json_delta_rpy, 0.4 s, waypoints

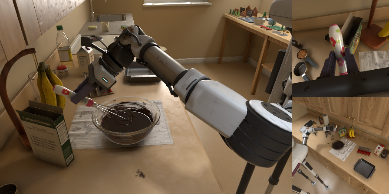R 814 -301 260, 75 -17 -64, -21 -98 0, 22. Base. Camera 866 244 559, -38 -77 -51, -89 45 -1

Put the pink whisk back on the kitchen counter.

{"arm": {"position": {"x": 24.2, "y": 74.0, "z": -79.5}, "rotation": {"roll": 4.9, "pitch": 22.2, "yaw": 1.6}, "grip": 0.00}, "base": {"forward": -0.4, "left": 0.3, "turn_left": 0.0}}
